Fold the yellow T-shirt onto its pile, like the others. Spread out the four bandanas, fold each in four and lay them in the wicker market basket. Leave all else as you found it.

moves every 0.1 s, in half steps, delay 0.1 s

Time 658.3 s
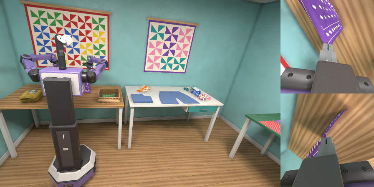C523 R326635718466591523576541449002e404584646 L245635703524591535449542425001e212581602

R510532448 L510530448
R510536452 L510538452
R510542456 L510542456e478504470
R508542459 L509542461
R505530472 L505530472
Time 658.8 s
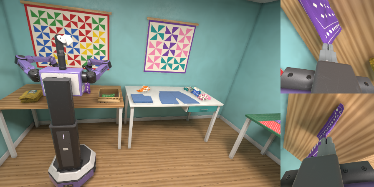C523 R328642709466591523576541449002e412584644 L247642693523591534448541425001e207582596

hold
hold
R500502500
hold
hold
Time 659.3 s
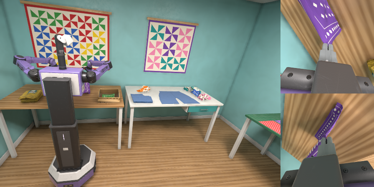C523 R329645706466591523576541449002e414585644 L247645690523591534448541425001e205583594

hold
R501502496 L501504498
R503522481 L504522483
R507542463 L507542463
R510558450 L510558448
